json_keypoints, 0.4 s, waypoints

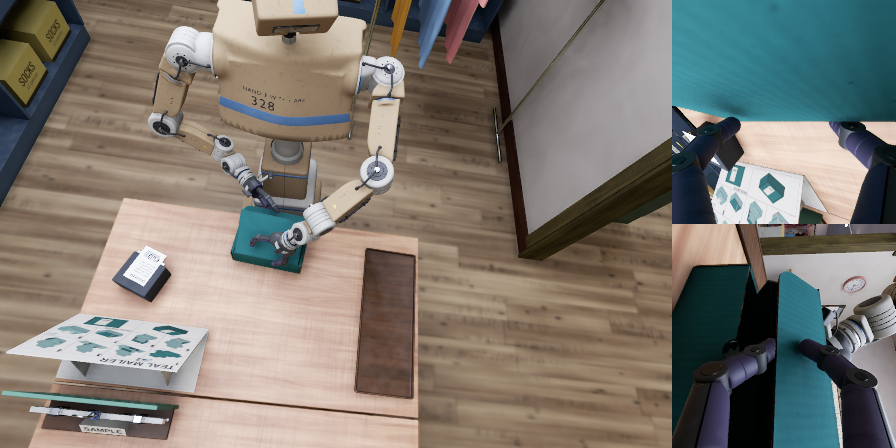R 300 -6 122, 70 72 -4, 7 -2 100, 16, tips 0 -11 146, 0 21 149. L 446 -27 98, 3 -54 -84, 44 76 -48, 80, tips 0 49 147, 0 -47 147. Base. Camera 887 84 1303, -43 9 -90, -6 99 13
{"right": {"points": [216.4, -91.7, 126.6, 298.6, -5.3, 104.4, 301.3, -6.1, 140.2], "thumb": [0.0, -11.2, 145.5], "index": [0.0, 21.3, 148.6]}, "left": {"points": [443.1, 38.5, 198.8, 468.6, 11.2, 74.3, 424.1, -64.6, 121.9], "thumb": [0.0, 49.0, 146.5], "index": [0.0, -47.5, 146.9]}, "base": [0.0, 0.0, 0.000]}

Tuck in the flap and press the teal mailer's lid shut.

{"right": {"points": [222.5, -93.1, 151.5, 277.3, -4.0, 82.1, 315.3, -8.9, 144.8], "thumb": [0.0, -33.0, 145.2], "index": [0.0, 35.5, 144.7]}, "left": {"points": [443.1, 36.1, 200.4, 463.6, 4.6, 79.1, 423.4, -57.6, 117.0], "thumb": [0.0, 42.4, 146.9], "index": [0.0, -48.5, 146.6]}}
